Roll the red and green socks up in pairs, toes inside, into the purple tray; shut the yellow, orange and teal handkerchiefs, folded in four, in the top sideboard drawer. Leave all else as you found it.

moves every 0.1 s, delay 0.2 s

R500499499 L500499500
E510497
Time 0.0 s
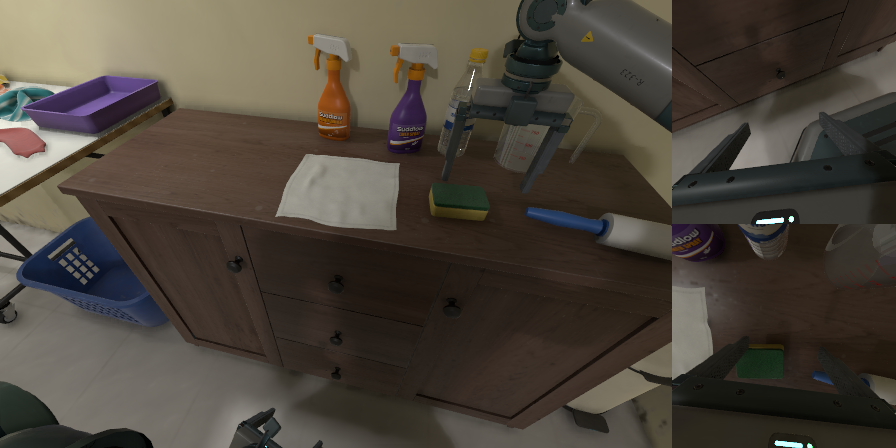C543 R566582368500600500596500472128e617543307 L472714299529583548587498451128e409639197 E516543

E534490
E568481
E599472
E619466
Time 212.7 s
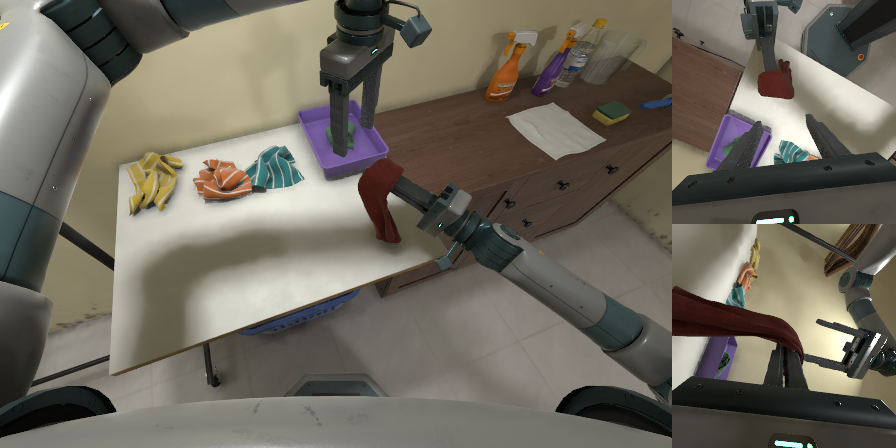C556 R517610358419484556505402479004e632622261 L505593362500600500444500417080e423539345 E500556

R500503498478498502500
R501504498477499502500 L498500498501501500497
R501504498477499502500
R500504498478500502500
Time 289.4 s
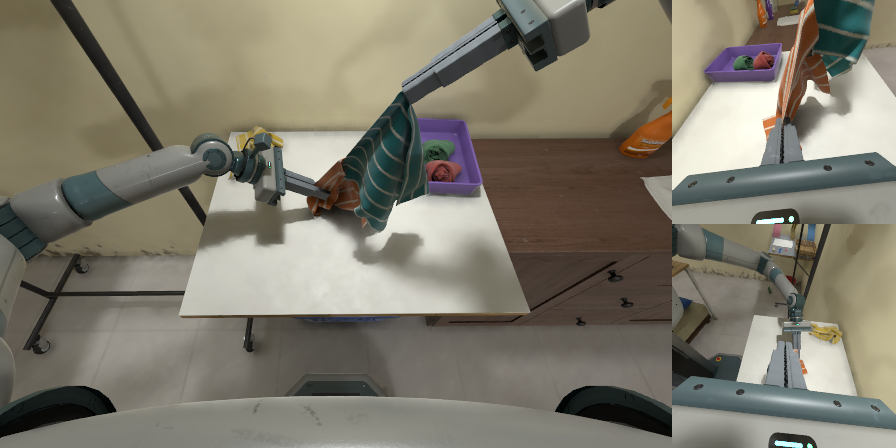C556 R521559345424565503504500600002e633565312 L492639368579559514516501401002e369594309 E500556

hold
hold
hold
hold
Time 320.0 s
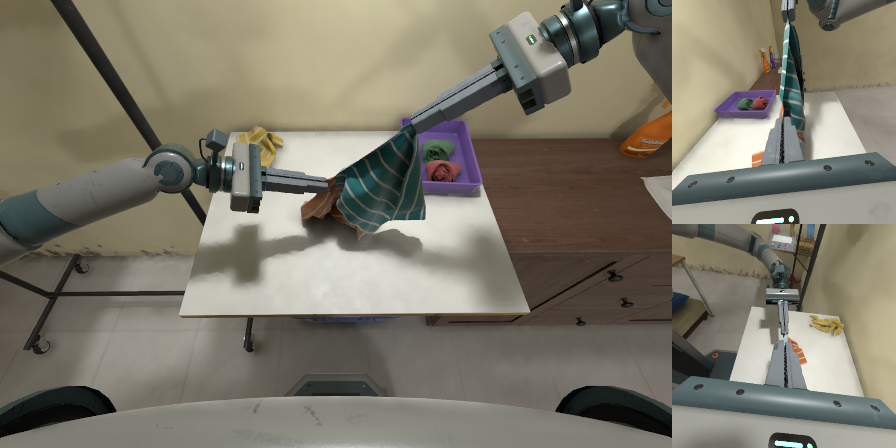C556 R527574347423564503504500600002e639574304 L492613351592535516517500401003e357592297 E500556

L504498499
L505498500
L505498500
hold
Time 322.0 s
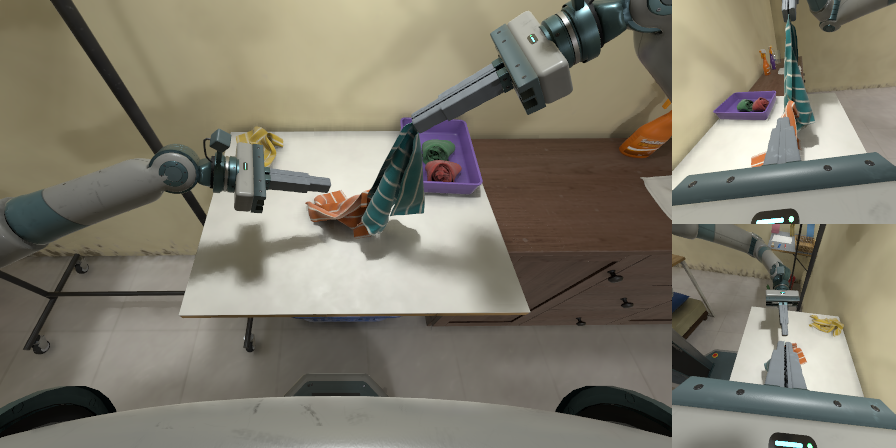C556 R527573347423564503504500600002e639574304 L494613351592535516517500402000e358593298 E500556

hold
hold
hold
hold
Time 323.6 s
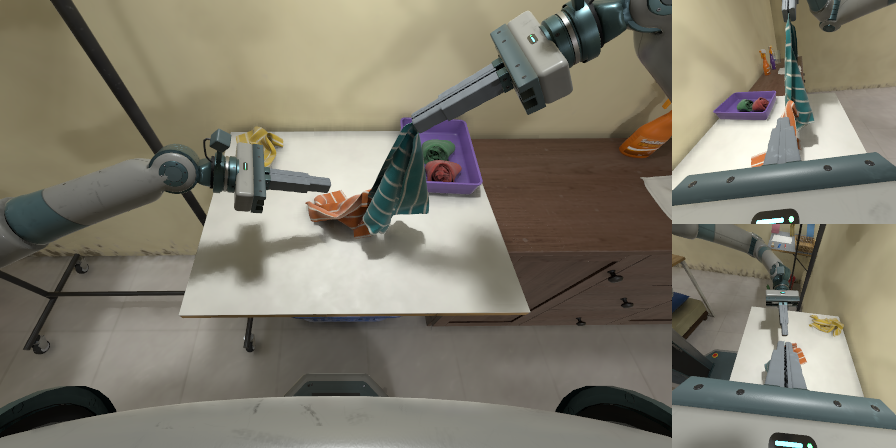C556 R527573347423564503504500600002e639574304 L494613351592535516517500402014e358593298 E500556

L512519489500500500518
L517521490
L520520492
L523518496
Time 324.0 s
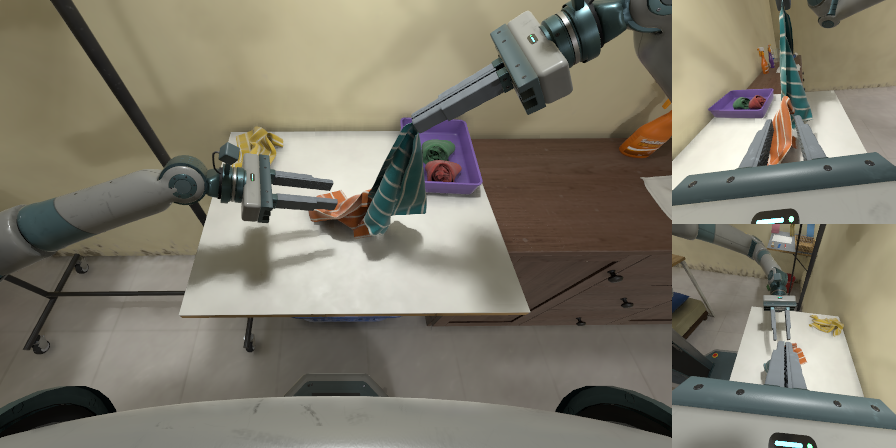C556 R527573347423564503504500600002e639574304 L497619348592535516517500401040e360597297 E500556

L525515499
L523510501
L518506502501500500505
L510502501
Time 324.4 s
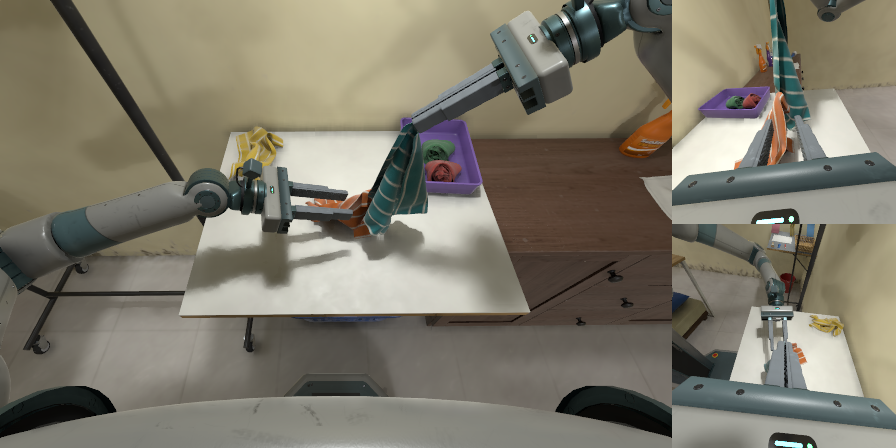C556 R527573347423564503504500600002e639574304 L506625348592535516517500401040e367603301 E500556

hold
L501499499500500500497
hold
hold
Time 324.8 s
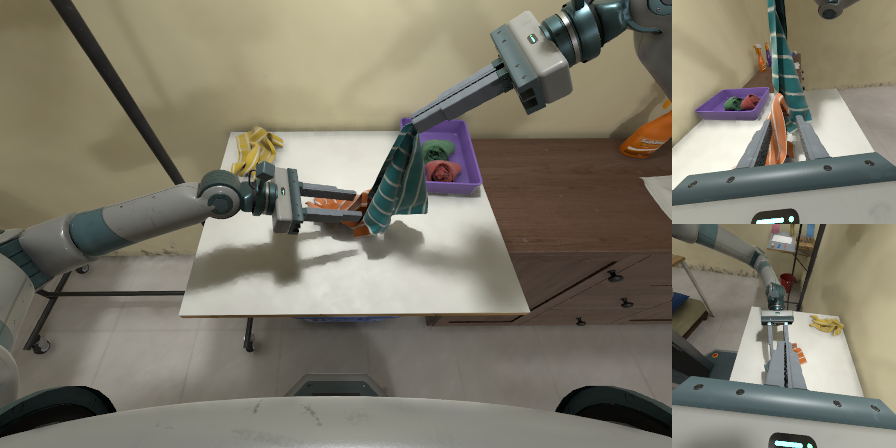C556 R527573347423564503504500600002e639574304 L508626348593534516517500401042e369604302 E500556

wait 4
L500499499500500500460
L500499499500500500460
L500500499500500500466
hold
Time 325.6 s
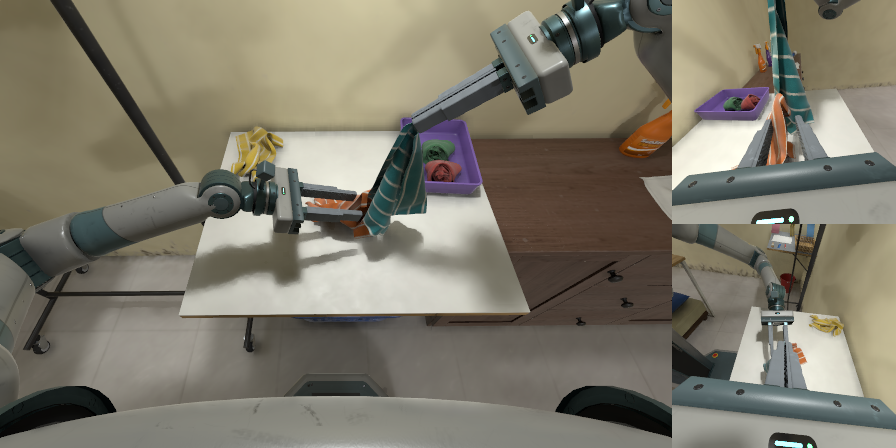C556 R527573347423564503504500600002e639574304 L508626348593534516517500401019e369604302 E500556

hold
hold
hold
hold
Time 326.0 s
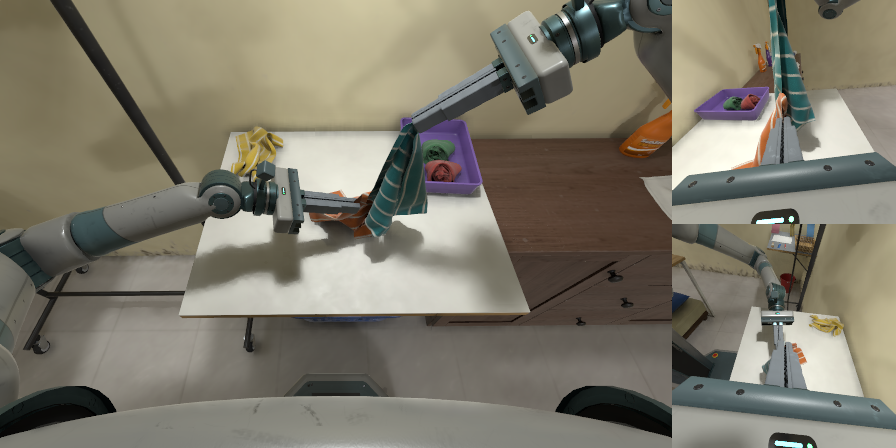C556 R527573347423564503504500600002e639574304 L508626348593535516517500401002e369604302 E500556

hold
hold
hold
hold
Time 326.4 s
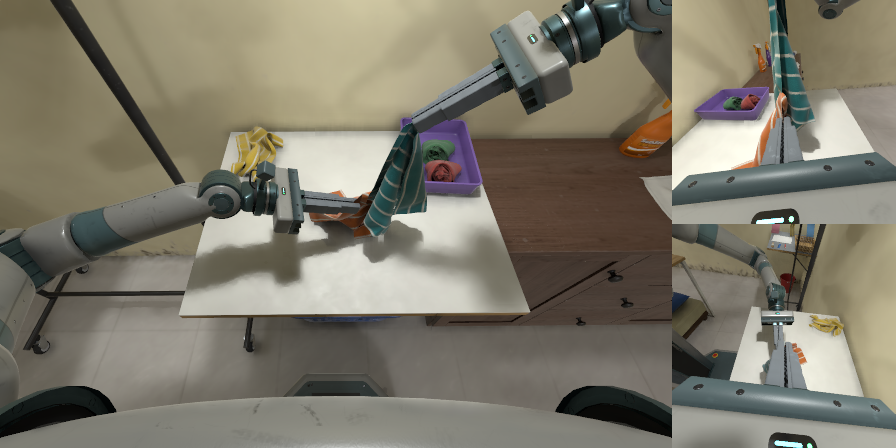C556 R527573347423564503504500600002e639574304 L508626348593535516517500401002e369604302 E500556

hold
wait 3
L495495499
L491491499
L484485499
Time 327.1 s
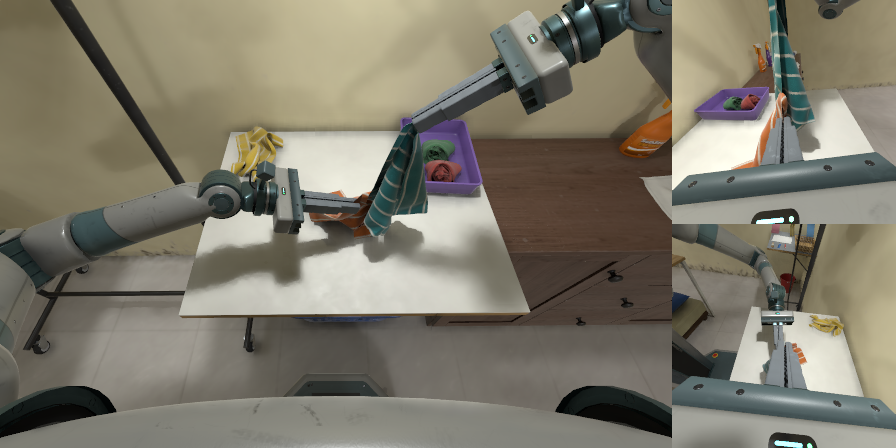C556 R527573347423564503504500600002e639574304 L508626348593534516517500401002e369604302 E500556

L480481499
L477478499
L477477500
L477477500
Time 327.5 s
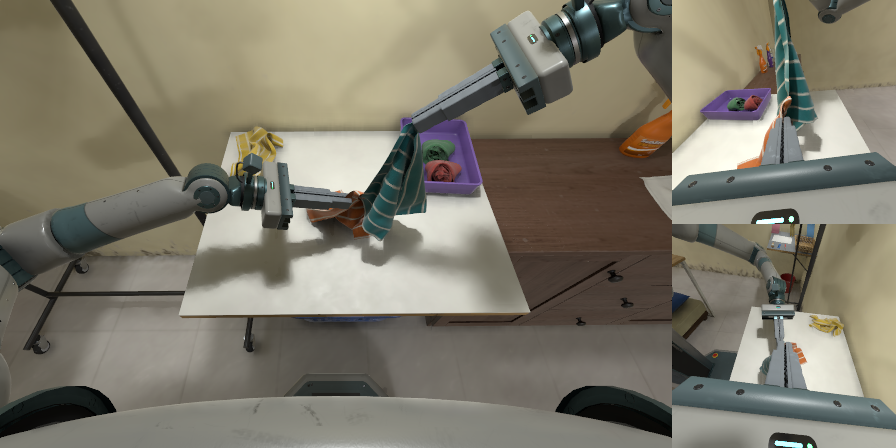C556 R527573347423564503504500600002e639574304 L502620348592535516517500401002e363599300 E500556

L477477500
L480481500e486484493
L485485499e490488495
L492491499e495493498
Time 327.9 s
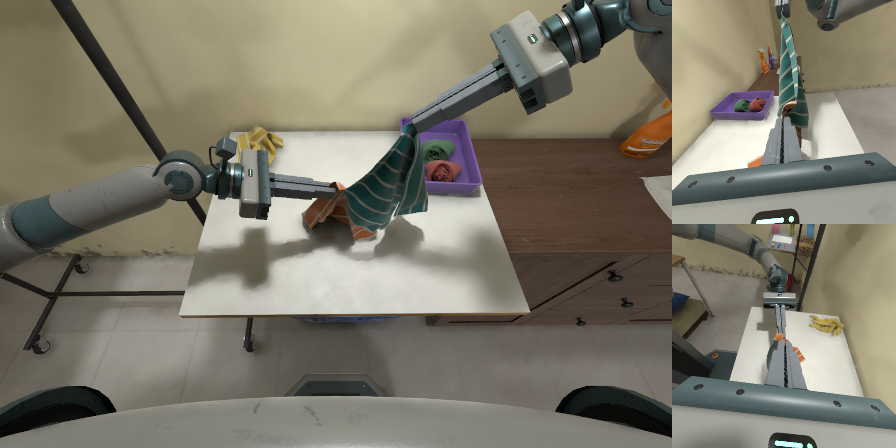C556 R527573347423564503504500600002e639574304 L494613349592535516517500401002e357593297 E500556

hold
hold
hold
hold
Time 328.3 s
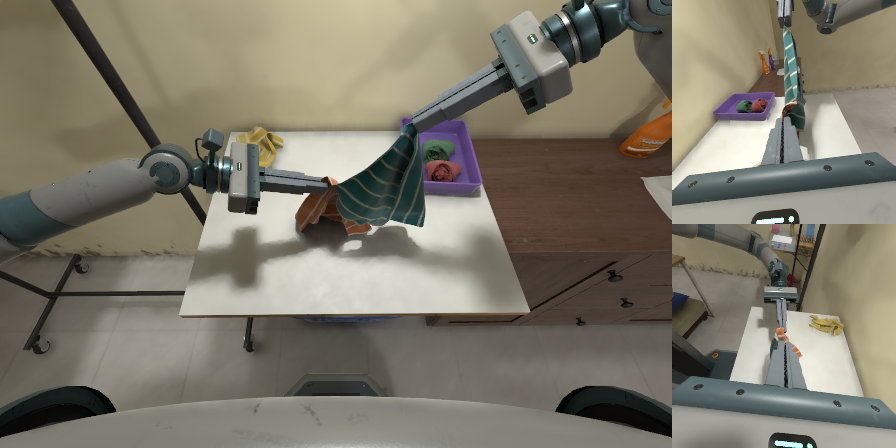C556 R527573347423564503504500600002e639574304 L492611349593535516517500401002e356591296 E500556

hold
hold
hold
hold
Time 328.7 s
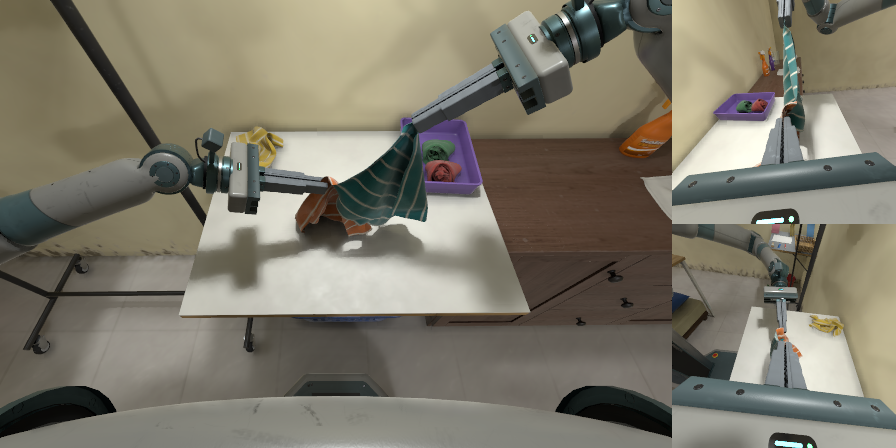C556 R527573347423564503504500600002e639574304 L492611349593534516517500401002e356591296 E500556

L499499499
L498501499
L496503499
L495504499
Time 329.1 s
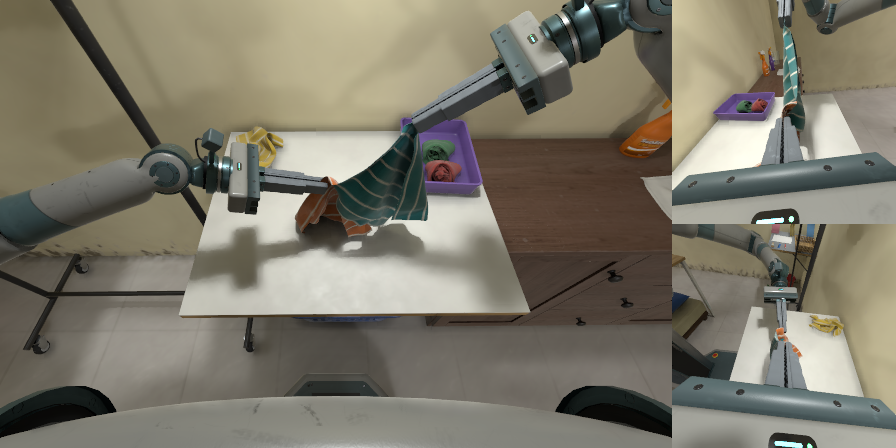C556 R527573347423564503504500600002e639574304 L492611349593535516517500401002e356591296 E500556

L495504499
L495504499
L495504499
L495505500
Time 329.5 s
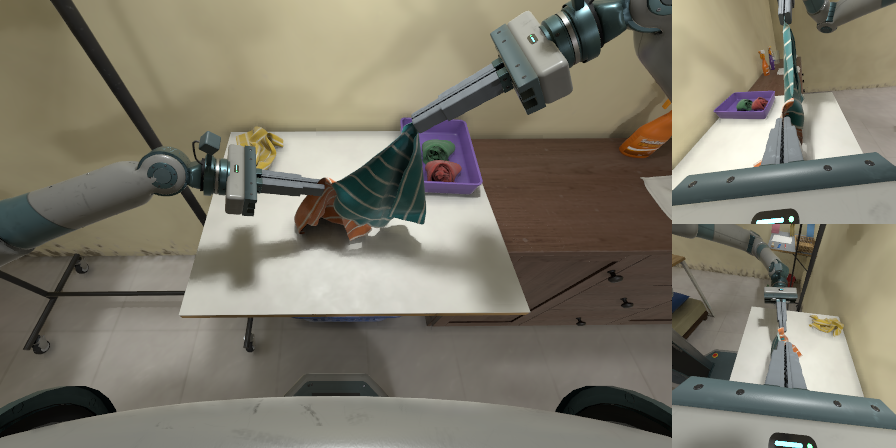C556 R527573347423564503504500600002e639574304 L490613349593534516517500401002e355592294 E500556

L495504500
L495504499
L495504499
L495505499
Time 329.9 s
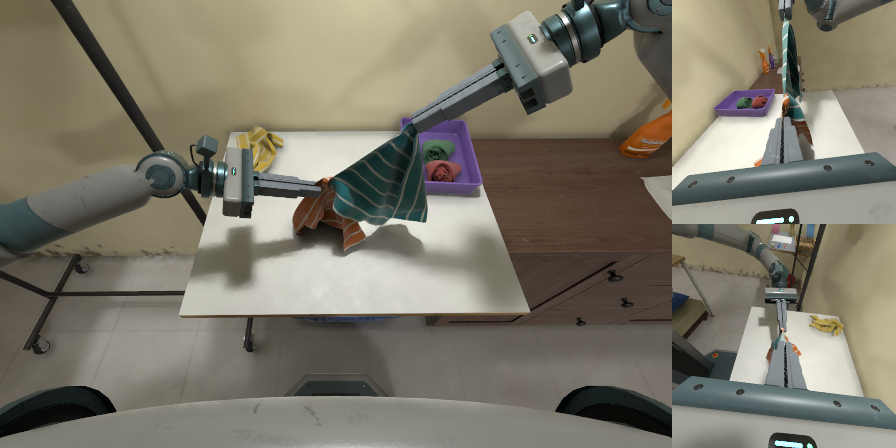C556 R527573347423564503504500600002e639574304 L488614349593534516517500401002e354592293 E500556

L495505499
L495505499
L494505499
L494505500500500500500
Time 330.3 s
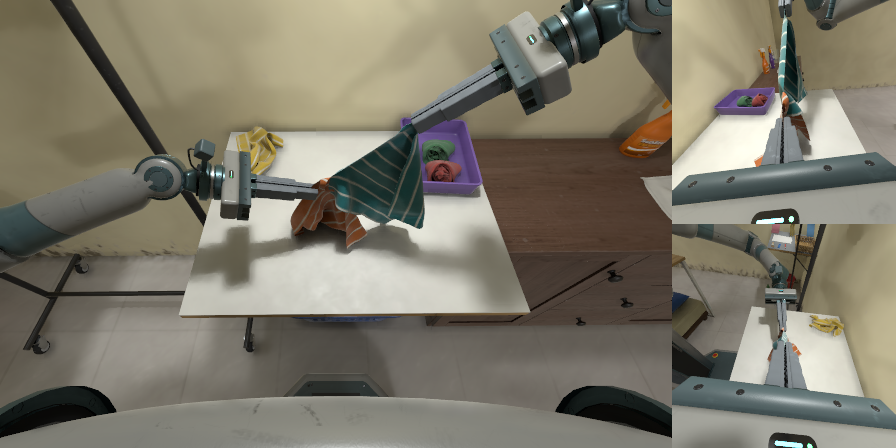C556 R527574347423564503504500600002e639574304 L487616349593534516517500401002e354593291 E500556

L493506500
L493506500
L493506499
L492507499
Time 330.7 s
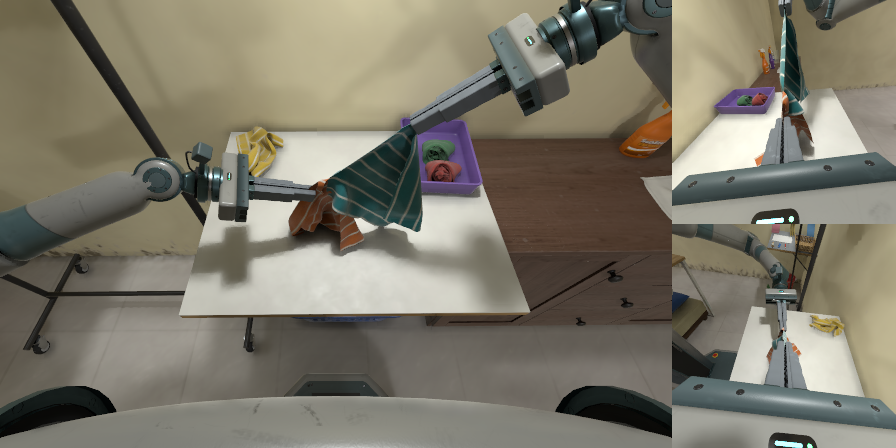C556 R527574347424564503504500600002e639574304 L485617349593533516516500401002e353594290 E500556

L492508499
L491508499
L491509499
L490509500
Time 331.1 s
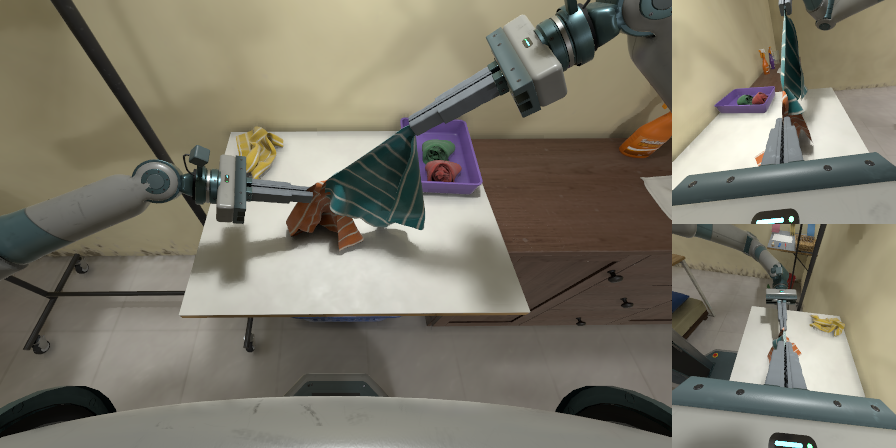C556 R526575347424565503504500600002e638574304 L484619349593533515516500401002e353595288 E500556

L490510500
L489510500
L489511500
L488511500
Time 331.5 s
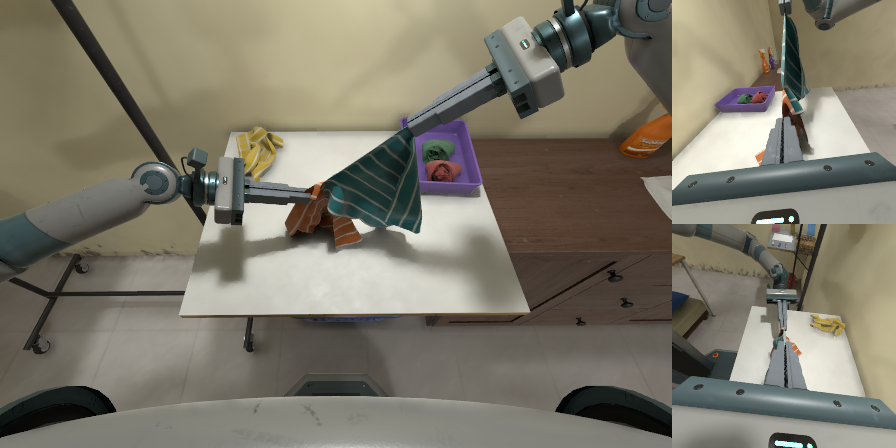C556 R526575347424565503504500600002e638575304 L483620350594532515516500401002e353596287 E500556

L488512500
hold
hold
L491508499
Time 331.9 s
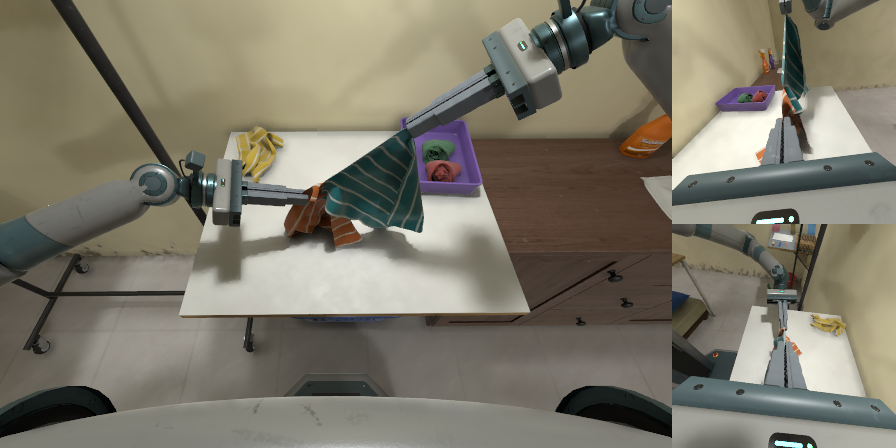C556 R526576347424565503504500600002e638575305 L482621350594531515516501401002e353597286 E500556

hold
hold
hold
hold
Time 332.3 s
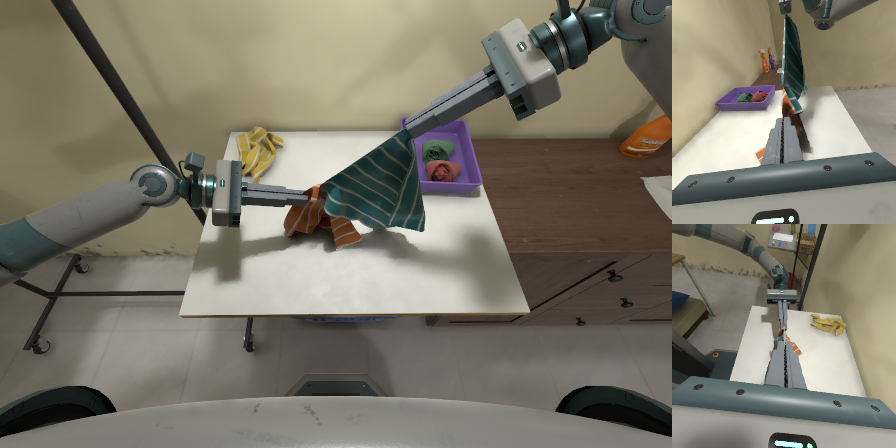C556 R525576347424565503504500600002e638575305 L482621350594531515516500401002e352597286 E500556

hold
hold
hold
hold
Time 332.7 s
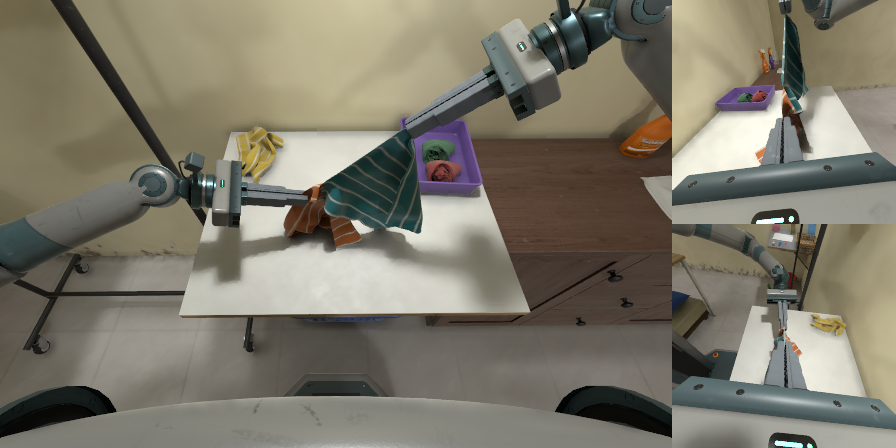C556 R525576347424565503504500600002e638575305 L482621350594531515516500401002e352597286 E500556

L491509500
L490510500
L489511500
L488511500
L489509500
L489509499499498503500
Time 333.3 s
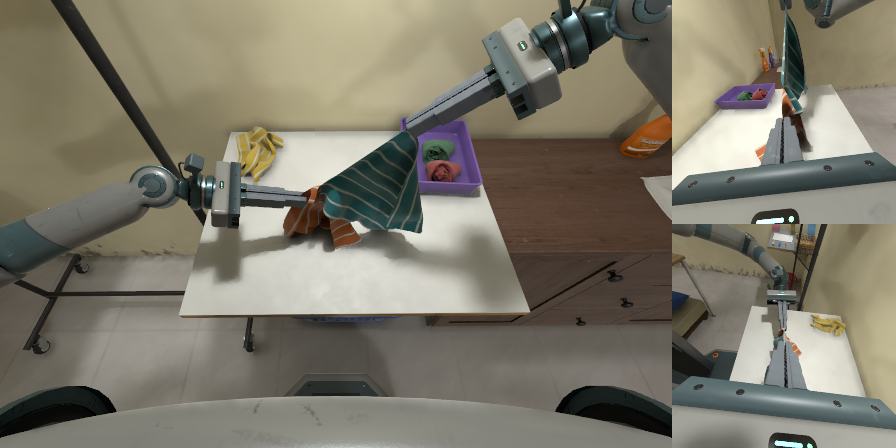C556 R526575347424564503504500600001e638575304 L481623350594532515516500401002e352597285 E500556

L489509499
L489510499499499504500
L489510500
L489510500
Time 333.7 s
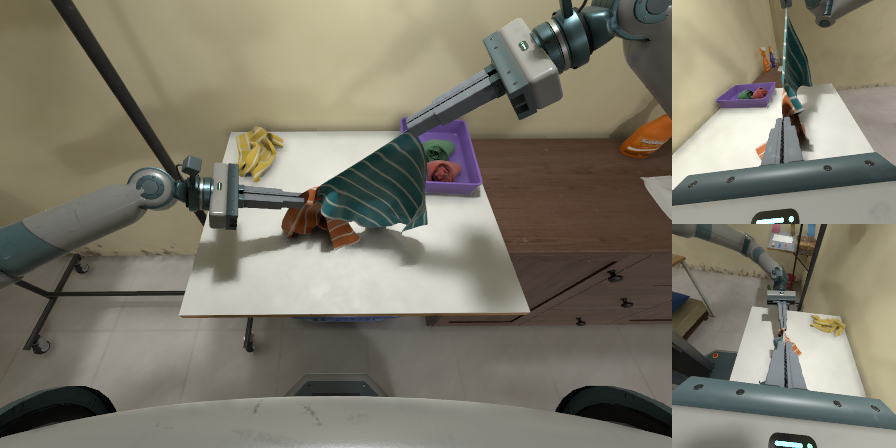C556 R526575347423564503504500600001e638575304 L479623350593532516517500401002e352597284 E500556

L488511500
L488511500
L487512500499498504500
L488511500
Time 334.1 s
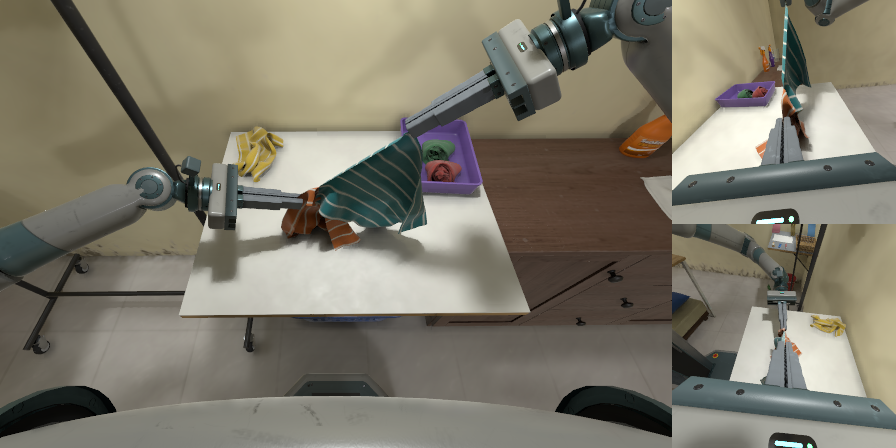C556 R525576347423564503504500600001e638575304 L478624350593533515516500401002e351597283 E500556

L488511499
L487511500
L487511500
L486512500498498504500
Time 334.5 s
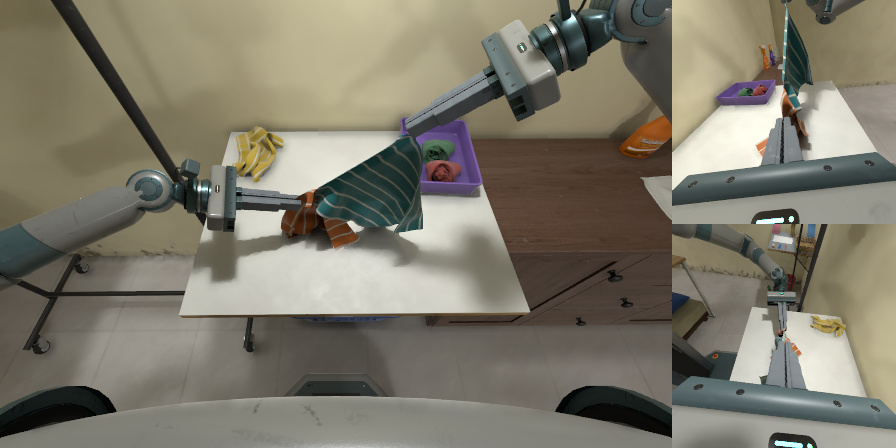C556 R525576347423564503504500600001e638575304 L478625350593533516517501401002e351597283 E500556

L486512500
L486512500
hold
L488511499
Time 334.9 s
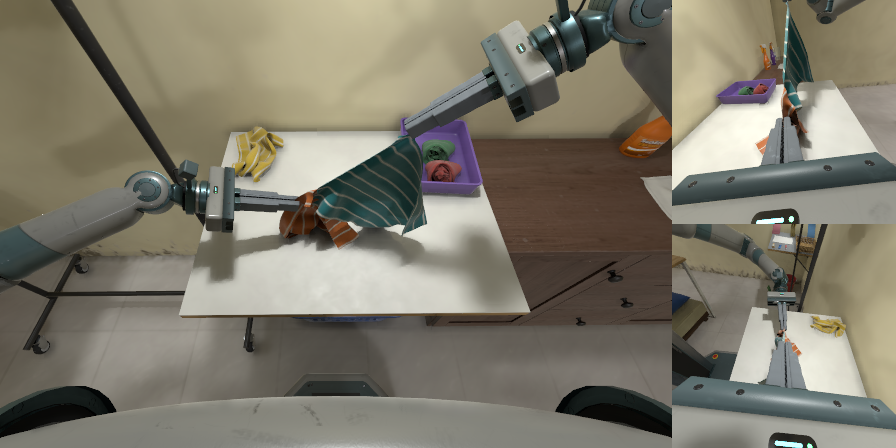C556 R525576347423564503504500600001e638575304 L477626350593533516517500402002e351598282 E500556

hold
hold
hold
hold
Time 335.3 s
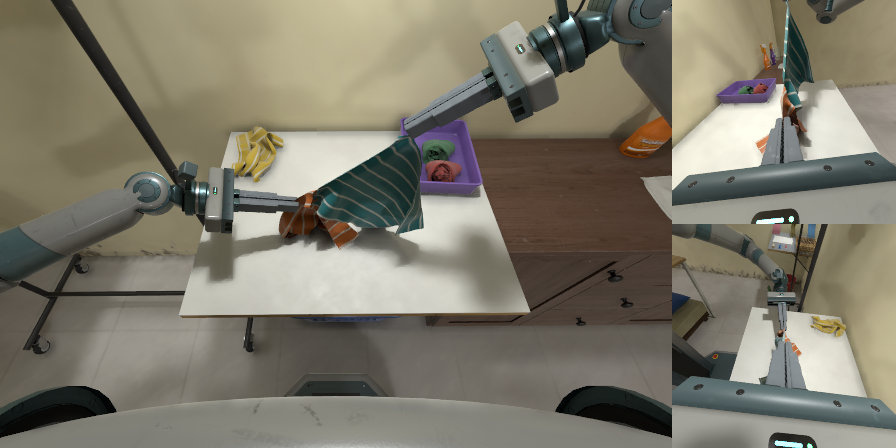C556 R525576347423564503504501600001e638576304 L476627350593533516517500402002e351598282 E500556

hold
hold
hold
hold
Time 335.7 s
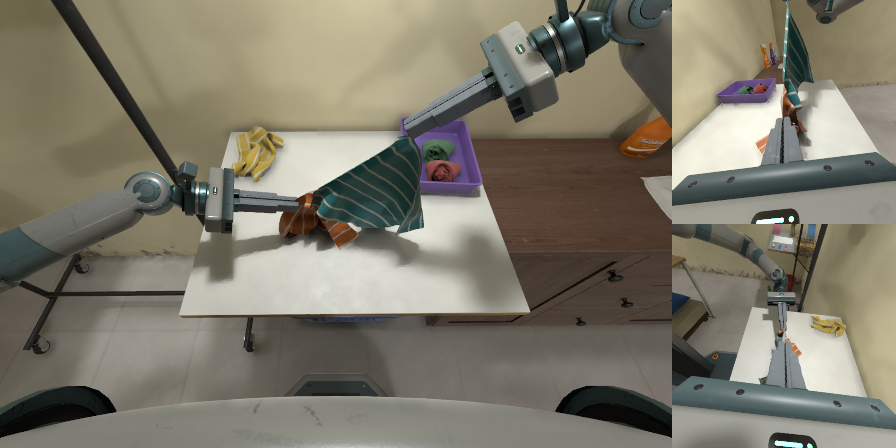C556 R525576347423564503504501600001e638576304 L476627350593533516517500402002e351598282 E500556

hold
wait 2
R506492504501501498500 L492505499499499505500e496489503
R501497508 L496499498e496486507
R495503515 L502491496
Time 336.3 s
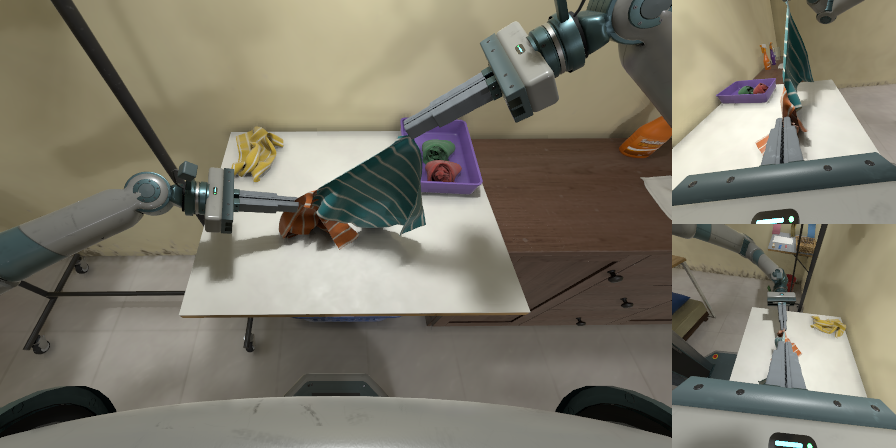C556 R525576347423564503504501600001e638576305 L476627350593533516517500402002e351597282 E500556

R490509520 L509484494499499504500
R485513523501500499500 L516478491
R482517524 L520475488
R480519524 L523475486
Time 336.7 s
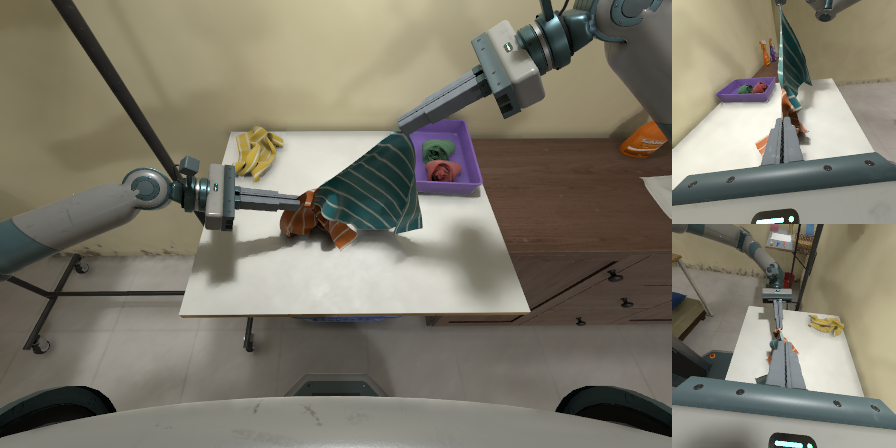C556 R522578353424565504505500600001e633577309 L478623349591537517518500402002e350592286 E500556

R481519525 L524477483
R481518526 L524479481500501500500
R482517528 L523480479
R483516529 L523482478
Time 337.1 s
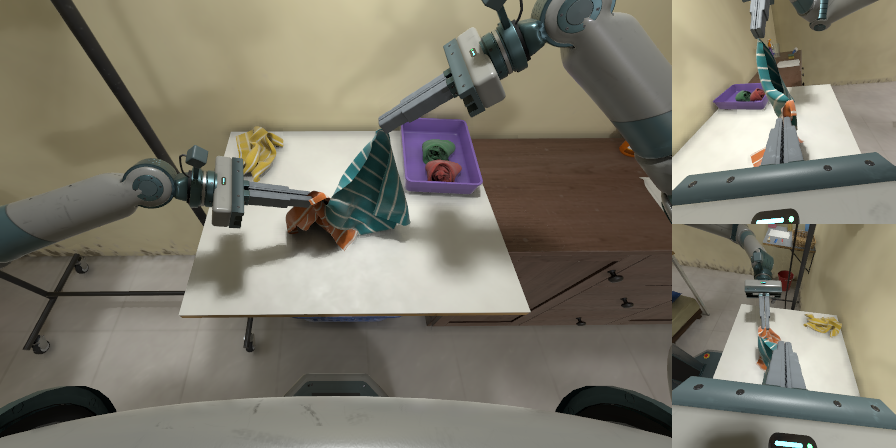C556 R515585362424565503504500600001e626581315 L486615344591538517518500402002e351589290 E500556

R484516529 L522484476
R485515530 L522486474
R486514529 L521488473e510509509
R489511526 L518490477
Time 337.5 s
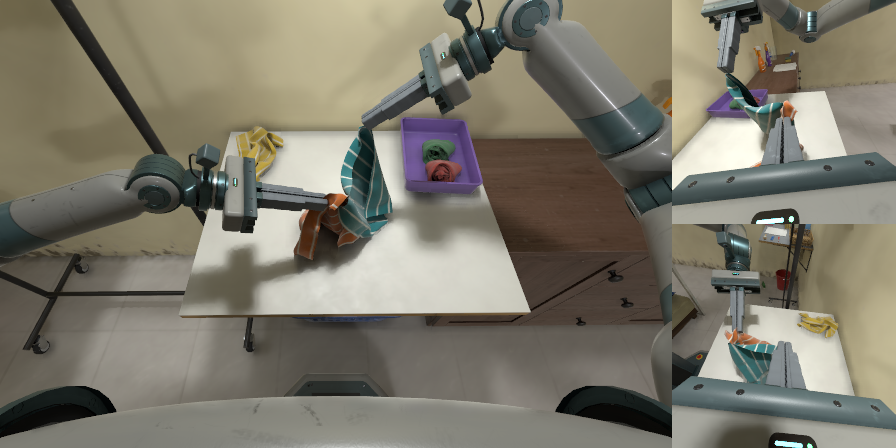C556 R509591372424565503504500600001e618584320 L494609336591538516518500402002e354591294 E500556

R492508520 L514493481
R496504511
L504498493
R500499500
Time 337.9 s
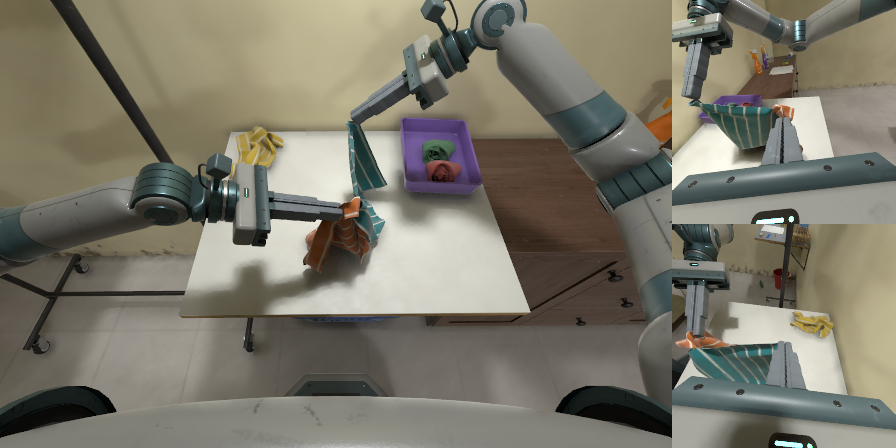C556 R506595381424565503504500600001e612585324 L500606329591538516518500402002e358594296 E500556

hold
hold
hold
R500499499
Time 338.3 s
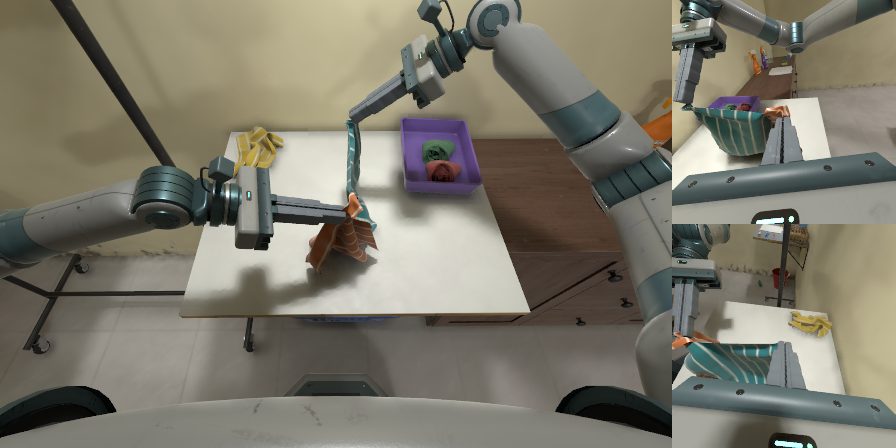C556 R505596382424565504504499600001e612585324 L500606328591538516518500402002e358594296 E500556

hold
hold
hold
hold
